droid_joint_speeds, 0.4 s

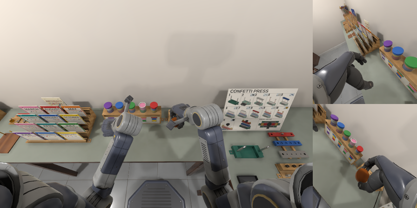R joints -1 9 -16 125 4 -97 -1, 404 -96 1072, 0 0 -100, 94 34 0, 43, tips 15 17 124, 24 75 125, 6 74 125, -10 43 56, -22 42 51. L joints -22 5 -7 117 -45 -115 97, 392 194 1039, 31 -3 -95, -10 -100 0, 65, tips 15 -6 125, 24 -87 126, 7 -87 125, -10 -40 66, -22 -40 59. Torso joints 734. Base. Head 0 52. Camera 108 0 1589, 61 0 -79, 0 -100 0

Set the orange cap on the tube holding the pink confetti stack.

[0.00, 0.00, 0.00, 0.00, 0.00, 0.00, 0.00, 0.71, 0.000, 0.000, 0.000, 0.000, 0.000, 0.000, 0.000, 0.000, 0.000, 0.000, 0.000, 0.000, 0.000, 0.000, 0.000, 0.08, -0.16, 0.02, 0.16, 0.07, 0.32, -0.54, 0.32, 0.000, 0.000, 0.000, 0.000, 0.000, 0.000, 0.000, 0.000, 0.000, 0.000, 0.000, 0.000, 0.000, 0.000, 0.000, 0.000, 0.000, 0.000, 0.000, 0.00, 0.00]
